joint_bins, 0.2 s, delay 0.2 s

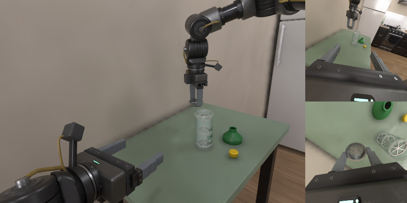R joints 108 51 -124 89 -70 11 -97, 536 -456 138, 1 0 -100, -69 72 -1, 60. L joints 82 34 -120 105 16 20 -109, 482 -8 190, -3 -99 -17, -100 3 0, 92. Torso joints 805. Camera 247 248 432, 55 -76 -36, -83 -56 -9

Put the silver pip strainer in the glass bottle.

132 124 133 166 129 123 146 116 128 128 128 127 128 128 128 214 128
